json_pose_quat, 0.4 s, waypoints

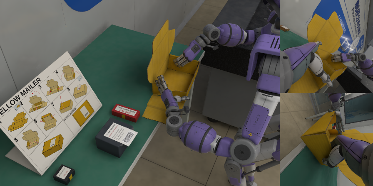R 515 -79 843, 66 7 -75, -6 100 4, 15, tips 15 33 122, 21 64 124, 4 63 123, -12 64 121. L 428 133 867, -12 -97 -20, -94 18 -30, 96, tips 4 13 121, 27 -143 97, 4 -153 102, -12 -151 90. Base. Camera 89 1122 1821, 35 -63 -69, -88 -48 -1
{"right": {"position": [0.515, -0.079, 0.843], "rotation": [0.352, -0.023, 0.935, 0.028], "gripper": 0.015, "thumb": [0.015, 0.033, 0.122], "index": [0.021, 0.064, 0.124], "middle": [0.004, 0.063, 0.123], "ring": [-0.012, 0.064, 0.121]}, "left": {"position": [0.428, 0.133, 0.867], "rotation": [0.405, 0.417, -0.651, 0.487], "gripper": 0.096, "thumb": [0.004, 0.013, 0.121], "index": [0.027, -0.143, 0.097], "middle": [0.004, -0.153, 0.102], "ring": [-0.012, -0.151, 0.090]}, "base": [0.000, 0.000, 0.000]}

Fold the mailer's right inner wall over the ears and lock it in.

{"right": {"position": [0.522, -0.083, 0.843], "rotation": [0.421, -0.025, 0.906, 0.030], "gripper": 0.000, "thumb": [0.018, 0.063, 0.109], "index": [0.020, 0.043, 0.117], "middle": [0.005, 0.054, 0.121], "ring": [-0.012, 0.061, 0.121]}, "left": {"position": [0.419, 0.144, 0.887], "rotation": [0.389, 0.388, -0.663, 0.509], "thumb": [0.004, 0.012, 0.121], "ring": [-0.026, -0.147, 0.094]}}
